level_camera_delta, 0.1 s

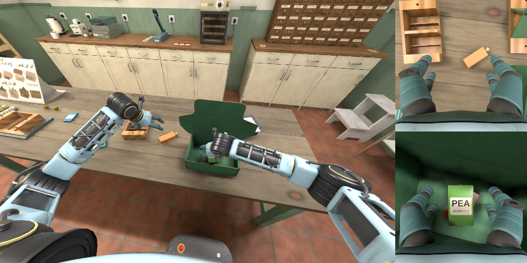R 75 556 374, -4 88 47, 100 0 9, 97, tips 19 -57 132, 19 56 131, -19 57 131, -19 -57 131. L -233 448 456, 3 87 49, 100 0 -6, 103, tips 19 59 131, 19 -60 131, -19 -60 131, -19 60 131. Base. Camera 596, 0 74 68, 100 0 0

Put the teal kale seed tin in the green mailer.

R500478495500500501501t500500500i500500500m500500500r500500500 L455502495500492500499i500500500m500500500r500500500 B500500500
